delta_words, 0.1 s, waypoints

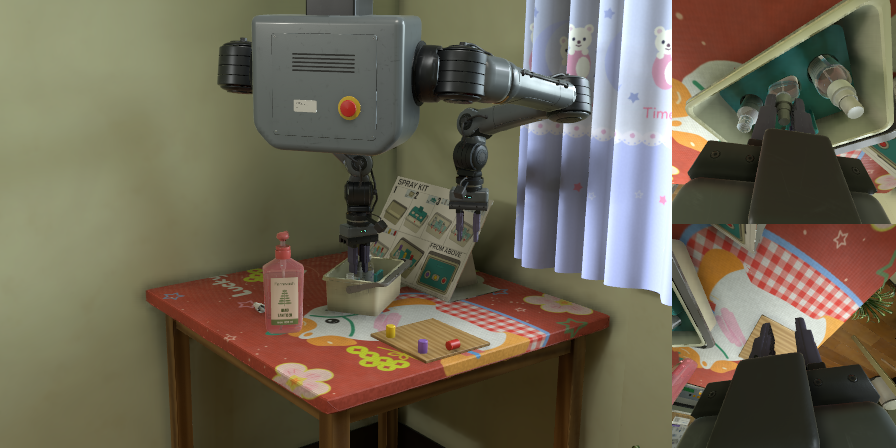R 336 602 2294, 0 100 0, 98 0 -22, 29. L 61 719 2400, 0 100 0, 87 0 49, 22. Base. Camera 815, 0 24 97, 100 0 0

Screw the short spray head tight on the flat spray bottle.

R down 1 away 1 tipaway 0 L right 1 up 2 away 1 cw 10 close 22 B500501500
